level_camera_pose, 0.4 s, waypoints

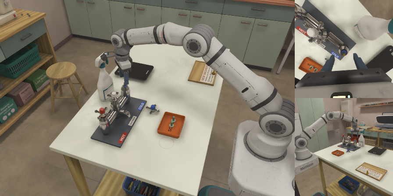R -129 722 971, -1 100 0, -41 0 91, 60. Base. Camera 900, -1 66 75, 100 1 0
R468681493499600500459500591060 B500500500

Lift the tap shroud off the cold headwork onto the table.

R468697493499600501459499591060
